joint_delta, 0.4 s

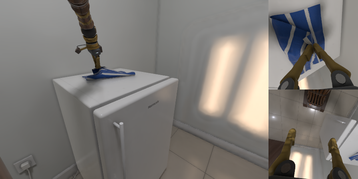R joints 129 11 84 94 128 89 -99, 364 21 1109, 0 0 -100, 0 100 0, 100. L joints 118 33 -42 49 32 -45 -69, 503 722 923, 26 28 -92, 12 94 32, 2. Torso joints 340. Camera 155 64 1023, 67 65 -35, 69 -72 -1

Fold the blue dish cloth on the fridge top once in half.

L508563503482493511447498
